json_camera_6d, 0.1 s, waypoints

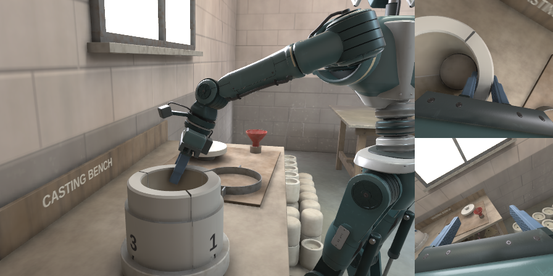R 698 -292 1450, -92 13 37, 37 -1 93, 110. L -75 87 779, -42 89 19, -5 -23 97, 30. Base. Camera 434, 1 -97 -23
{"right": {"position": [0.698, -0.292, 1.450], "rotation": [-0.127, -0.991, 0.040, 0.368, -0.010, 0.930], "gripper": 0.110}, "left": {"position": [-0.075, 0.087, 0.779], "rotation": [-0.908, -0.395, -0.139, -0.047, -0.233, 0.971], "gripper": 0.030}, "base": [0.000, 0.000, 0.000]}

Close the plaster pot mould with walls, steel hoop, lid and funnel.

{"right": {"position": [0.698, -0.292, 1.450], "rotation": [-0.126, -0.991, 0.040, 0.368, -0.010, 0.930], "gripper": 0.110}, "left": {"position": [-0.074, 0.089, 0.779], "rotation": [-0.906, -0.402, -0.135, -0.041, -0.234, 0.971], "gripper": 0.046}, "base": [0.000, 0.000, 0.000]}
